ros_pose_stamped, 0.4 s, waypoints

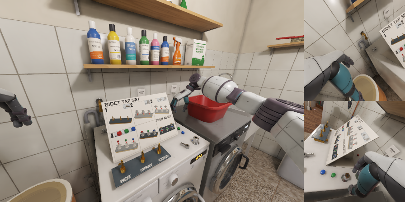R 821 -538 121, 0 0 -100, 37 93 0, 45, tips 21 26 153, 30 90 154, 6 92 154. L 642 222 263, 0 0 -100, -100 0 0, 119, tips 22 14 152, 30 -130 154, 6 -130 154. Base. Head -25 18. Camera 259 -40 434, 86 -40 -31, -42 -91 0
right_pose: {position: {x: 0.8206, y: -0.5383, z: 0.1209}, orientation: {x: -0.186, y: -0.983, z: -0.001, w: 0.001}}
right_gripper: {position: 0.0450}
right_thumb: {thumb_x: 0.0214, thumb_y: 0.0257, thumb_z: 0.1527}
right_index: {index_x: 0.0298, index_y: 0.0905, index_z: 0.1544}
right_middle: {middle_x: 0.0058, middle_y: 0.0916, middle_z: 0.1542}
left_pose: {position: {x: 0.6418, y: 0.2223, z: 0.2627}, orientation: {x: 0.707, y: -0.707, z: 0.000, w: 0.000}}
left_gripper: {position: 0.1190}
left_thumb: {thumb_x: 0.0215, thumb_y: 0.0136, thumb_z: 0.1519}
left_index: {index_x: 0.0299, index_y: -0.1296, index_z: 0.1536}
left_middle: {middle_x: 0.0058, middle_y: -0.1301, middle_z: 0.1545}
base: {forward: 0.0000, left: 0.0000, turn_left: 0.000}
head: {pan: -0.437, tilt: 0.320}

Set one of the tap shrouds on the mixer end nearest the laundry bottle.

right_pose: {position: {x: 0.8353, y: -0.4963, z: 0.0741}, orientation: {x: -0.129, y: -0.992, z: -0.004, w: 0.005}}
right_gripper: {position: 0.0455}
right_thumb: {thumb_x: 0.0216, thumb_y: 0.0249, thumb_z: 0.1527}
right_index: {index_x: 0.0298, index_y: 0.0910, index_z: 0.1543}
right_middle: {middle_x: 0.0058, middle_y: 0.0918, middle_z: 0.1542}
left_pose: {position: {x: 0.6424, y: 0.2228, z: 0.2621}, orientation: {x: 0.707, y: -0.707, z: 0.000, w: 0.000}}
base: {forward: 0.0001, left: 0.0000, turn_left: 0.000}
